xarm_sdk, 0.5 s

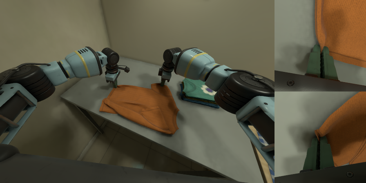R 677 -117 815, 0 5 -100, -99 11 1, 3. L 631 198 815, -1 5 -100, -99 11 1, 3. Base. Head 6 49. Camera 209 8 1255, 66 7 -75, 10 -99 0
right.set_servo_cartesian([676.6, -117.1, 815.4, 179.7, 2.9, -96.5])
right.set_gripper_position(22)
left.set_servo_cartesian([630.7, 198.5, 814.5, 179.2, 2.5, -96.4])
left.set_gripper_position(25)
base.move(0.0, 0.0, 0.0)
head.move(5.7, 48.8)

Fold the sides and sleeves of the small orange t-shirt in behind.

right.set_servo_cartesian([648.8, -112.9, 845.9, 180.1, 1.3, -96.5])
right.set_gripper_position(41)
left.set_servo_cartesian([630.5, 198.3, 815.9, 179.9, 3.7, -96.9])
left.set_gripper_position(44)
